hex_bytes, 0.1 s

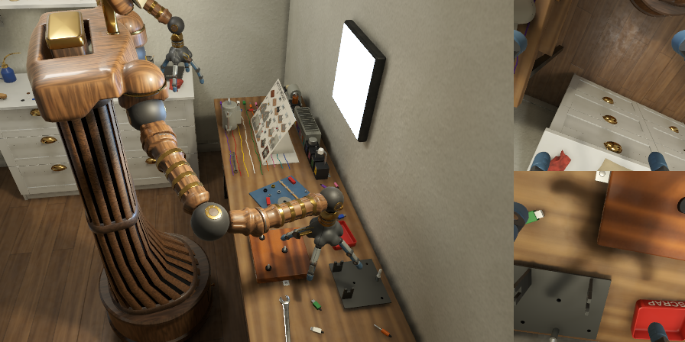R 261 1216 975, -1 100 0, 43 1 90, 195, tips 0 -108 179, 145 0 158, 0 109 179, -146 0 158. L -370 1039 1979, 0 100 0, -17 0 -99, 195, tips 0 110 179, 110 0 179, 0 -110 179, -110 0 179. Base. Camera 2166, 2 64 77, 100 -2 0

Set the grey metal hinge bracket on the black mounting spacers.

77B7E47F57EA7EB70C000800800800800800800800800800800800800800800800800800800000800800800800800800800800800800800800800800800
